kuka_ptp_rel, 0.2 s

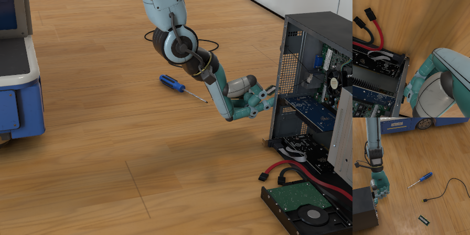R joints -75 90 43 29 -16 -31 -163, 433 754 94, 18 98 -10, -15 -7 -99, 0, tips 25 52 96, 22 49 145, 7 52 89, -12 48 79, -27 46 71. Camera 1283 236 573, -83 29 -47, 32 95 3

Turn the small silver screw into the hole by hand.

SET_index({index_x -1.1, index_y 2.0, index_z 1.2})
